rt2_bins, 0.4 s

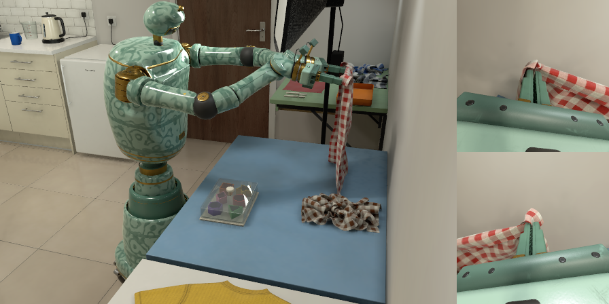R 792 -112 1213, 99 0 -17, 0 -100 0, 2. L 794 112 1192, 95 25 -16, 26 -97 1, 3. Base. Camera 888 -1595 1638, -28 86 -43, 95 30 -2

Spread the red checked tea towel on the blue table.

0 102 130 119 128 139 128 249 103 131 126 125 138 124 248 128 128 128
